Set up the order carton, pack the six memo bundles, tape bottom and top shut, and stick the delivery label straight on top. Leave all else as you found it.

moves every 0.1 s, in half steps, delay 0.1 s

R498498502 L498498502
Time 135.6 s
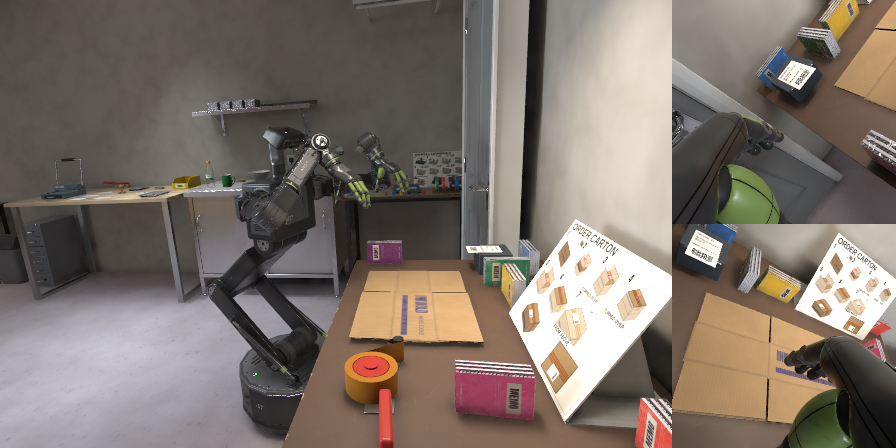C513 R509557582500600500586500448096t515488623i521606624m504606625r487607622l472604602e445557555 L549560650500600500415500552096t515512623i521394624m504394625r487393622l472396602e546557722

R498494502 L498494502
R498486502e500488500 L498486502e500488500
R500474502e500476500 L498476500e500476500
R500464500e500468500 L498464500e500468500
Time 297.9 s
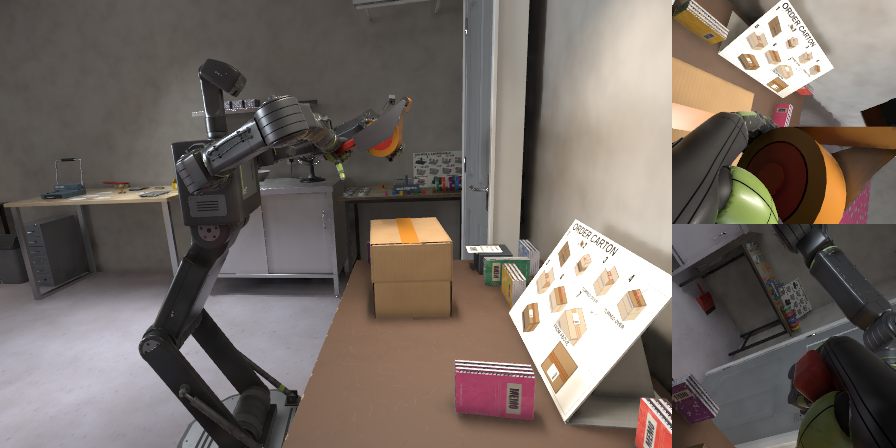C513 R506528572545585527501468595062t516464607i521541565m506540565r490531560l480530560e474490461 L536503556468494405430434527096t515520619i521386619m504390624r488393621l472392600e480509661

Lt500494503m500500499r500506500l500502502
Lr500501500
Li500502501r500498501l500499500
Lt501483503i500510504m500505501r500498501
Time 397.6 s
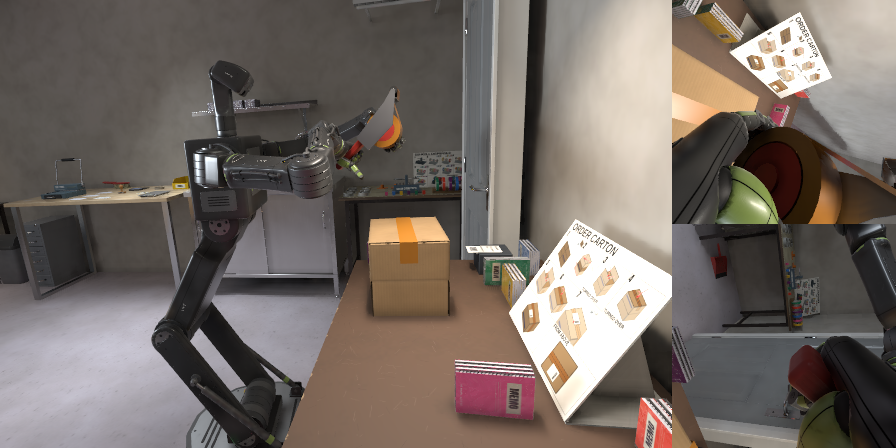C513 R518532581569571516489489599061t515464606i521541564m506539564r491534562l480542566e485520477 L539498573474484405437428529096t515521618i521384618m504389623r488387618l472398604e481509677

Lt500494503i500499499m500501500r500505502
Lt500494503r500505502
Li500498499r500505501
Lt500493502i500501501m500504501r500498500l500496497
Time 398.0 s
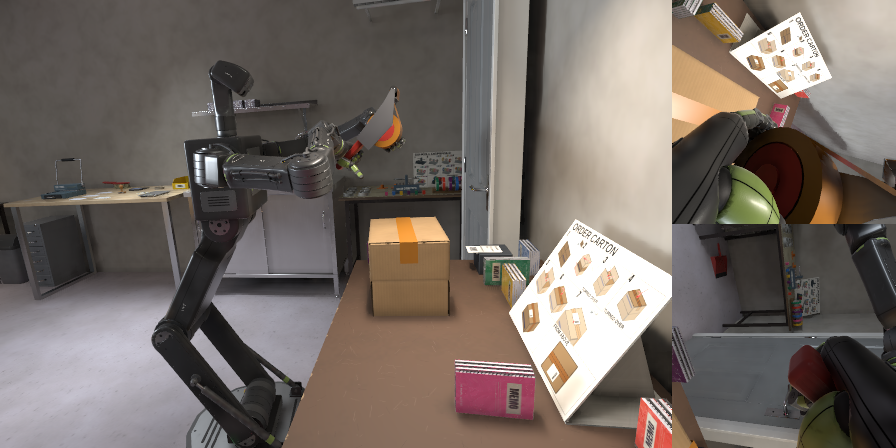C513 R518532581569571516489489599061t515464606i521541564m506539564r491534562l480542566e485520478 L539498573474484405437428529096t515516622i521383617m504390624r488393621l472398604e481509677

Lt501474504i499510504m500510502
Lt501457503i499519506m500515502r500504501
Lt501455500i499520506m500519502l500498499
Lm500520502r501509502l500499500
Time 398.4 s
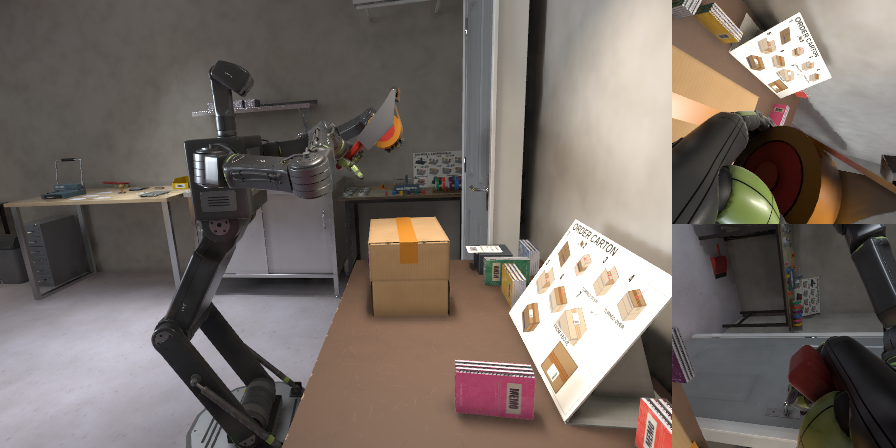C513 R518533581568571516489489599061t515464606i521541564m506539564r491534562l480542566e485520477 L539498573474484405437428529096t516505624i521389619m504390624r487391621l472397603e481509677

Lt500461499r501510502
Lt499462499m501521502r501511503l500499499
Ll500499500
hold
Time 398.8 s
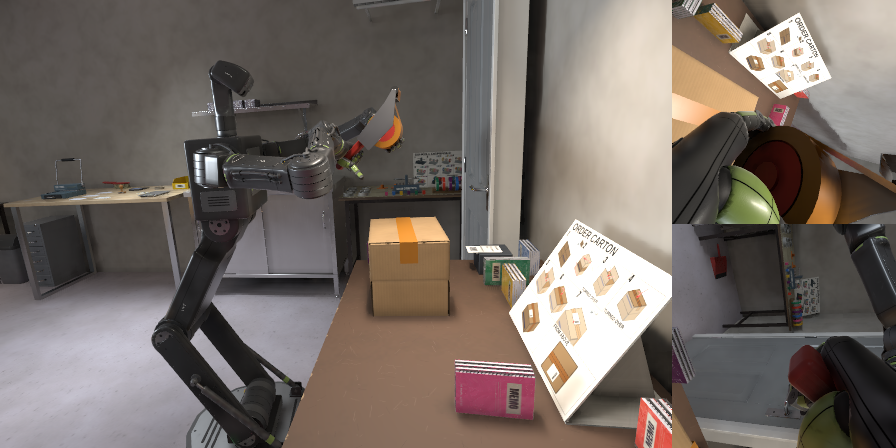C513 R518533581568571516489489599061t515464606i521541564m506539564r491534562l480542566e485520477 L539498573474484405437428529096t516505624i521389619m504390624r487392621l472396602e481509677

hold
R498498500i500501499m500500499r500501499l501500499
Ri500500499r500500499l500500499 Lt498461499i499518505m501523502r502512503l500498499
Ri500501500m500501500r500501500l499501501
Ri500501501m500502500r499502500
